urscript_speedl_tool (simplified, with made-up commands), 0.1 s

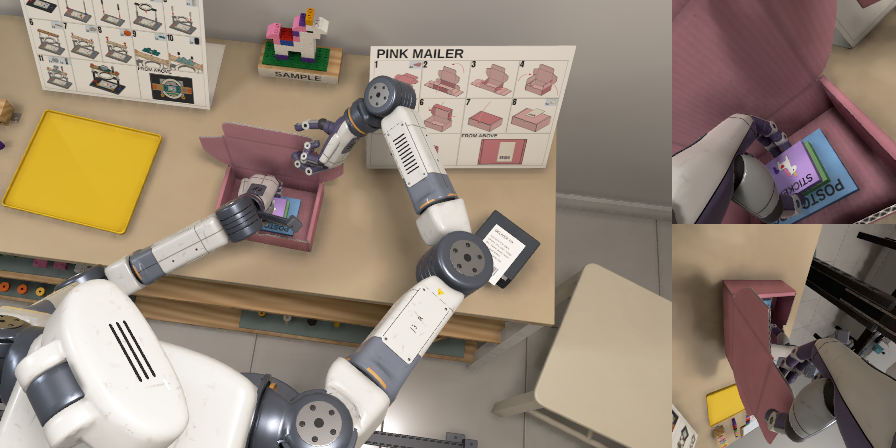R -68 1091 584, -86 37 35, -4 63 -77, 40, tips 15 19 124, 23 74 125, 6 74 125, -10 40 66, -22 39 59. L -145 1290 529, 1 100 2, -19 3 -98, 49, tips 14 -11 124, 24 -76 125, 6 -75 125, -10 -43 56, -22 -42 51. Base. Camera 1330, 0 94 35, 100 0 0

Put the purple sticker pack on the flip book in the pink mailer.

right: speedl(in_tool([-0.009, 0.018, -0.005, 0.19, 0.09, -0.65]), a=5)
right: rq_move(175)
right: set_thumb([0.000, 0.000, 0.000])
right: set_index([0.000, 0.000, 0.000])
right: set_middle([0.000, 0.000, 0.000])
right: set_ring([0.000, 0.000, 0.000])
right: set_little([0.000, 0.000, 0.000])
left: speedl(in_tool([0.000, 0.000, 0.000, 0.00, 0.00, 0.00]), a=5)
left: rq_move(163)
left: set_thumb([0.000, 0.000, 0.000])
left: set_index([0.000, 0.000, 0.000])
left: set_middle([0.000, 0.000, 0.000])
left: set_ring([0.000, 0.000, 0.000])
left: set_little([0.000, 0.000, 0.000])
set_base([0.000, 0.000, 0.00])
